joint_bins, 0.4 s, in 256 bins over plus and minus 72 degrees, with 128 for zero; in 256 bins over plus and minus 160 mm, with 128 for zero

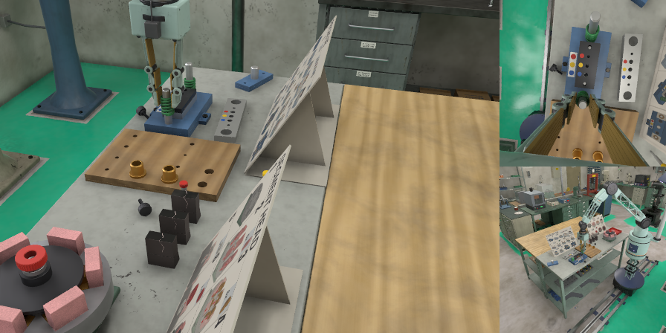R joints 30 46 102 0 32 -31, 707 -394 957, 0 0 -100, 1 -100 0, 33. Torso joints 225. Base. Camera -358 -855 1515, 81 18 -56, 23 -97 2

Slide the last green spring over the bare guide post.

128 131 128 128 125 128 33 128 128 128 128
